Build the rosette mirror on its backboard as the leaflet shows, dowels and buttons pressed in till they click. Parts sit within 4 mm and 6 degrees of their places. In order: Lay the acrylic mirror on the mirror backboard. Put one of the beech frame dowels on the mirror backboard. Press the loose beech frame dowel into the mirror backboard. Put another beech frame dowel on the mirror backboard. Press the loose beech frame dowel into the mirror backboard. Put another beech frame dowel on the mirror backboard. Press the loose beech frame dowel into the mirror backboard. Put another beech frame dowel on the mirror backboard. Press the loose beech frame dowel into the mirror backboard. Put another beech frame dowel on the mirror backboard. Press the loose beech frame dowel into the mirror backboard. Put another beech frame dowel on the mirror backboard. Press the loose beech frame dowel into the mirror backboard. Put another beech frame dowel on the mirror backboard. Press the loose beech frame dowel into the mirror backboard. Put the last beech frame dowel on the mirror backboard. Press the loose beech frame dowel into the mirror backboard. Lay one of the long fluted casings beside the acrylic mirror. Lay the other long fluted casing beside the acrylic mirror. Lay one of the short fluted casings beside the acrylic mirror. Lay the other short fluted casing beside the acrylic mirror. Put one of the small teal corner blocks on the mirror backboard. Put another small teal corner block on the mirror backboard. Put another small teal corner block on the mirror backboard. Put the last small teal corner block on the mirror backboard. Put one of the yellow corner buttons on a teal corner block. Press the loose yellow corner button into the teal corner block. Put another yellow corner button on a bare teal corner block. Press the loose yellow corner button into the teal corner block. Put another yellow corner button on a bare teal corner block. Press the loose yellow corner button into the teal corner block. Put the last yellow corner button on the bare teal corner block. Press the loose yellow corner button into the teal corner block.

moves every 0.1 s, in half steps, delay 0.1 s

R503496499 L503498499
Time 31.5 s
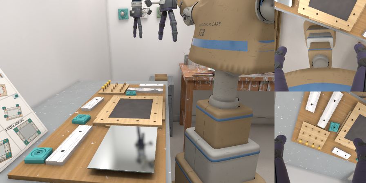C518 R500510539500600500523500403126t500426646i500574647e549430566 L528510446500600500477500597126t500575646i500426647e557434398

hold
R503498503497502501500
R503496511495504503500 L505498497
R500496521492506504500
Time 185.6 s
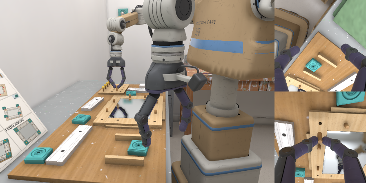C518 R471571487498599485599500486004t500489646i500510646e504482535 L512553338500600500416500446080t500548646i500452646e553464309

R514496400
R512496399
R512498399
R513498397
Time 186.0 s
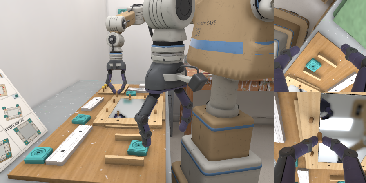C518 R473571468498599485599500486004t500489646i500510646e499483522 L512553338500600500416500446080t500548646i500452646e553464309

R513496397
R514496400
R514498400
R512504407
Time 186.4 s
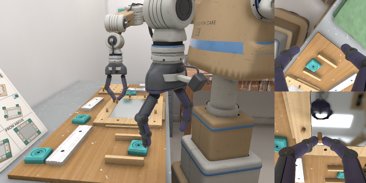C518 R475571445498599485599500486004t500489646i500510646e498484501 L512553338500600500416500446080t500548646i500452646e553464309

R511510418
R509516444
R506518468
R504512489
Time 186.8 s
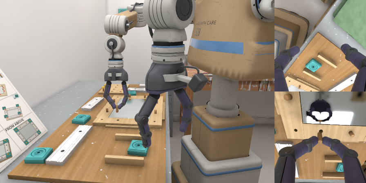C518 R477574426498599486599500486004t500489646i500510646e502488481 L512553338500600500416500446080t500548646i500452646e553464309

hold
hold
hold
hold
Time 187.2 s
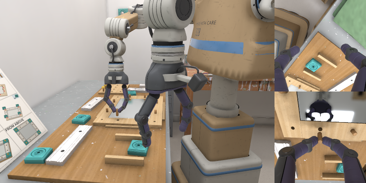C518 R477575425498599485599500486004t500489646i500510646e502488481 L512553338500600500416500446080t500548646i500452646e553464309

hold
R502496507
R501496509
R502498507
hold
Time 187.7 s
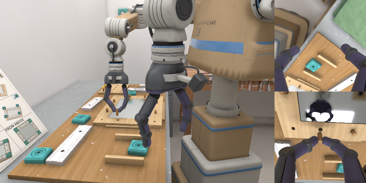C518 R477575426498599485599500486004t500489646i500510646e502488482 L512553338500600501416500446080t500548646i500452646e553464309

hold
hold
R504506501
R507516498
R506518500
